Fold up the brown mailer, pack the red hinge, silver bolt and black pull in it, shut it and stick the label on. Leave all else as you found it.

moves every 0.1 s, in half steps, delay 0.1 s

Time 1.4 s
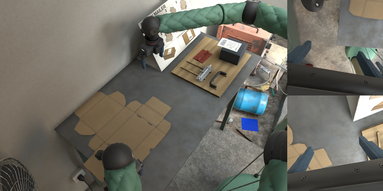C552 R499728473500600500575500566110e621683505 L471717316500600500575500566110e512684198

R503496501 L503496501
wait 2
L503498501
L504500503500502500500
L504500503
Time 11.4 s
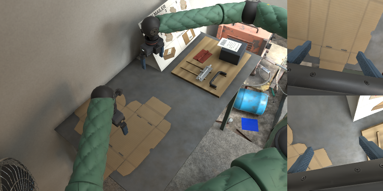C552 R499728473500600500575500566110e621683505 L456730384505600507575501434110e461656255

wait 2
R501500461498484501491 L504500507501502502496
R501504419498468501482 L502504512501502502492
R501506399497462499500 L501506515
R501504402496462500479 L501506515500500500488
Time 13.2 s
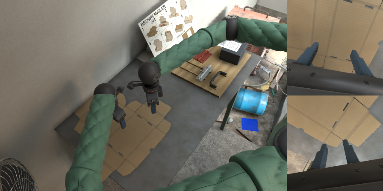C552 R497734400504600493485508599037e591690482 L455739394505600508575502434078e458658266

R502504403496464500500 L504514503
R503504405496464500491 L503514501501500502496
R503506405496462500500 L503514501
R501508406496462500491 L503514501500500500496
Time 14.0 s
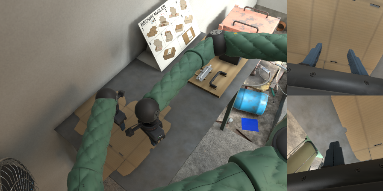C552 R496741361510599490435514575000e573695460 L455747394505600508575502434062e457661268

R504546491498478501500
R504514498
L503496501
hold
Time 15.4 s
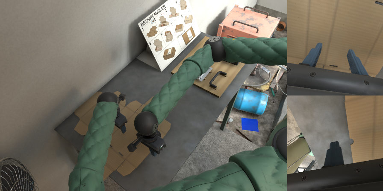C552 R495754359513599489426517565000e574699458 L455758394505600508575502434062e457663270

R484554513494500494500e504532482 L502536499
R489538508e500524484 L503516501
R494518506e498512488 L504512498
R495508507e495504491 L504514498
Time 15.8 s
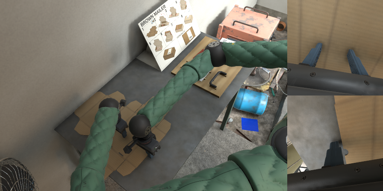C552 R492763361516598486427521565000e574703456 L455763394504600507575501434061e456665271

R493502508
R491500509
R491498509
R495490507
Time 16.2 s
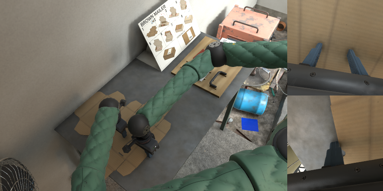C552 R490763362516598486427521564000e574703456 L455763394505600506575501434061e456665272

R497482506
R497472506502500504500
R495468507507500508500
R492464511512500514500
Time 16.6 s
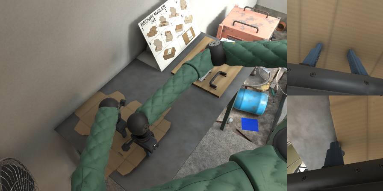C552 R490760363515598487426520565000e574702456 L455763394505600506575501434061e456665272

R487460514518500520500
R481462520522500527500
R476464522525500529500
R470476528525502529500
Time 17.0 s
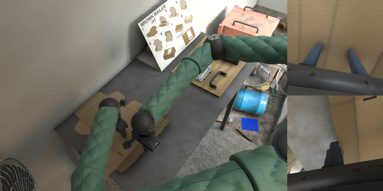C552 R487752366497600502425497566000e571692459 L455763394505600506575501434061e456665272

R465488533525500529500
R461498537526500531500e485460497
R459504538526500531500
R461506537526500531500
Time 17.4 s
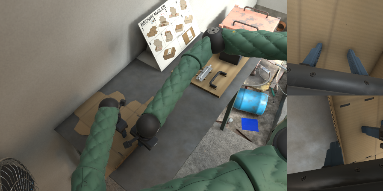C552 R479751372477595520428469563000e569683460 L455763394505600506575501434061e456665272

R463514536524500528500
R465524535516500516500
R469534531507500508500
R477540524
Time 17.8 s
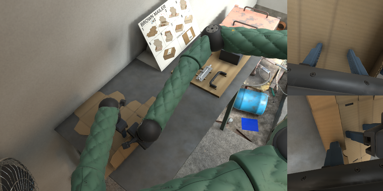C552 R472755379465589531433454558000e568681459 L455763394505600506575501434061e456665272

R486540517
R489540513
R491540512
R492540511
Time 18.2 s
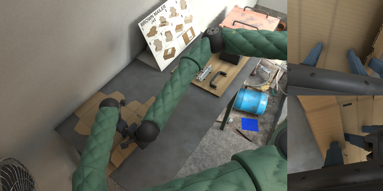C552 R470758380463587532434452558000e568684458 L455763394504600507575502434061e456665272

R494540510
hold
hold
hold
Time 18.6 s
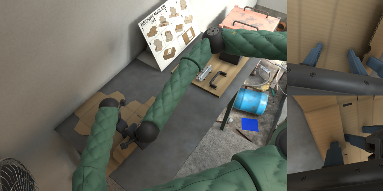C552 R469760381464588532434452558000e568685458 L455763394505600506575501433061e456665273

R498526505
hold
hold
R508490498e497492499
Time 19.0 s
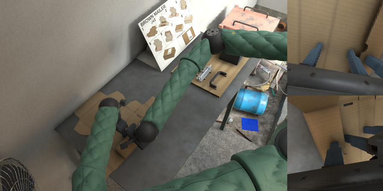C552 R469760381464588532434452558000e568685458 L455763394505600506575501433061e456665272

R518456490497504499500e496476505
R536434487495516498500
R553428489493530499500
R562432496493536499500
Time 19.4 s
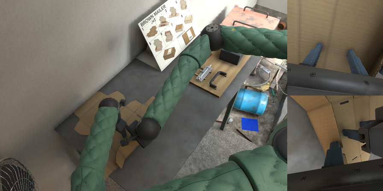C552 R475749379468589532441455566000e569681460 L455763394505600506575501433061e456665272

R564438508493540499500
R559454532493540499500
R554468552493540499500e533512539
R547482568493538499500e538514543
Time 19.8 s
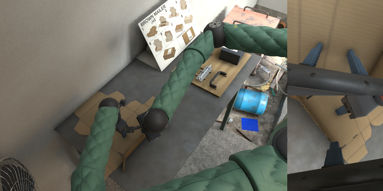C552 R486740383477591535459459581000e572681465 L455763394505600506575501433061e456665272

R540490574493538499500e540512544
R540494576493538499500e537488546
R536496574493538499500e534476545
R530498575493538499500e539496542
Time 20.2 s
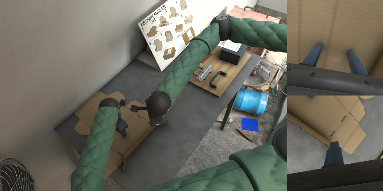C552 R494738399487593535484463592000e581681476 L455763394505600506575501433061e456665272

R522502577492538498500e540514535
R503508576492536498500
R488516573493536499500
R474520569493538499500
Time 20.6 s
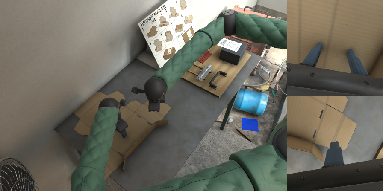C552 R496740418498595530513470594000e591683485 L455763394505600506575501433061e456665272

R466520567493538499500
R464522563493536499500
R464522563496536500500
R464526563494538501500e492518486
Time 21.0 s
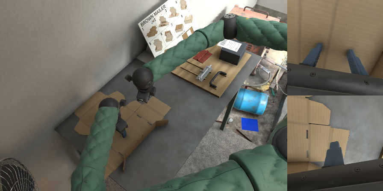C552 R489745430506597525536474590000e592687485 L455763394505600506575501433061e456665272

R469532556494538501500
R479548541494538501500
R489560522494534501500
R497542506496520500500
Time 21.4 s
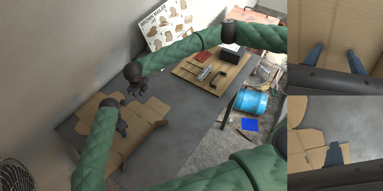C552 R483754441513598517560478577000e592692482 L455763394505600506575501433061e456665272

R500512500
hold
hold
R496512497501500502500
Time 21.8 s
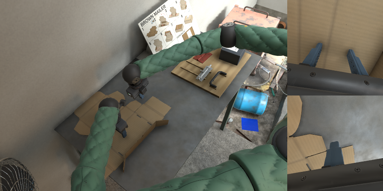C552 R483758441514598515564479574000e592696481 L455763394505600506575501433061e456665272

R493528495
R493528492
R494516494
R495506491
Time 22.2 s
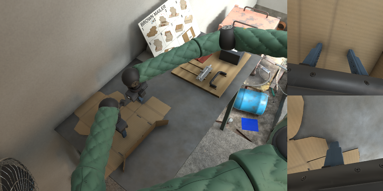C552 R481763440513598516565479573000e591699478 L455763394505600506575501433061e456665272

R494500489
R494500489
R495498491
R499492494
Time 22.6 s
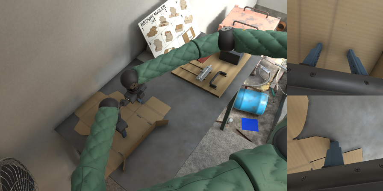C552 R480763439514598516565479573000e590699477 L455763394505600506575501433061e456665272

R499482494e487490493
R499474494496500505500
R495468491492500507500
R493466488486500512500
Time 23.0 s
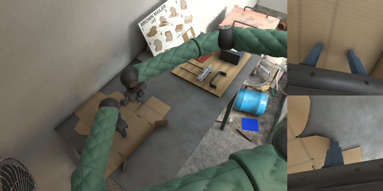C552 R479760438512598515565481574000e589697477 L455763394505600506575501434061e456665272

R490464482480500518500
R486468478474500523500
R484472475472500524500
R478482469471500525500
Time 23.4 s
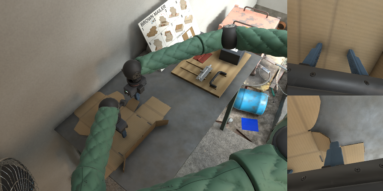C552 R477753436499600500566500575000e594699481 L455763394505600506575501434061e456665272

R473490463469500526500e519540494
R471502459469500526500
R467500461471500525500
R469504460475500521500
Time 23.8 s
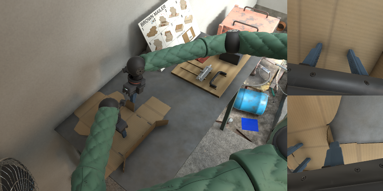C552 R470752428481596479564528572000e599707481 L455763394505600506575501434061e456665272

R469508460480500518540
R471514464490500510540
R474518469496500505540
R477518471499500503540
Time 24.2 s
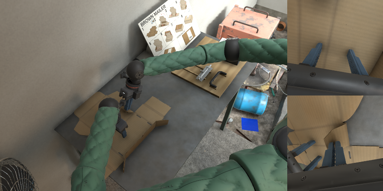C552 R463755419472591468560542568025e599716474 L455763394505600506575501434061e456665272

R481520474
R489518483
R494514489500500500500
hold
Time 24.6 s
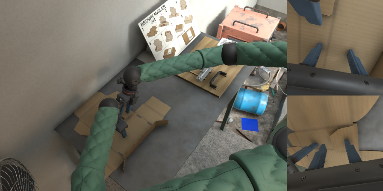C552 R459759416472591468560542568044e596717471 L455763394505600506575501434061e456665272

R501500497499500498500
R504484498499500487500
R508468498499500473500e453458485
R513466502499498473500
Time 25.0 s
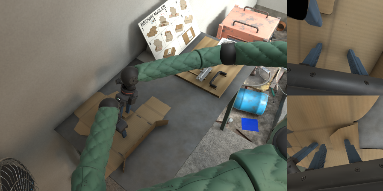C552 R460756415482593468564536568044e591713470 L455763394505600506575501434061e456665272

R516474505501498477500
R519480510502498478500
R518480508501498481500
R519486510501496481500
